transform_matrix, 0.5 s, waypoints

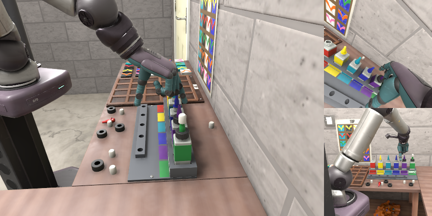R 622 -63 135, 0 0 -100, 93 37 0, 70, tips 15 -11 124, 16 105 124, 6 44 80, -10 40 66, -22 39 60. Base. Camera 797 -510 370, -32 82 -47, 94 34 -4
matrix: -0.374 0.928 0.000 0.622 0.928 0.374 0.002 -0.063 0.002 0.001 -1.000 0.135; gripper: 0.070; thumb: 0.015 -0.011 0.124; index: 0.016 0.105 0.124; middle: 0.006 0.044 0.080; ring: -0.010 0.040 0.066; little: -0.022 0.039 0.060
base: 0.000 0.000 0.000

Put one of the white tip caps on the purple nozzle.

matrix: -0.374 0.928 0.002 0.608 0.928 0.374 -0.006 -0.059 -0.007 -0.001 -1.000 0.137; gripper: 0.054; thumb: 0.015 0.000 0.124; index: 0.015 0.095 0.125; middle: 0.006 0.044 0.074; ring: -0.010 0.040 0.065; little: -0.021 0.039 0.060
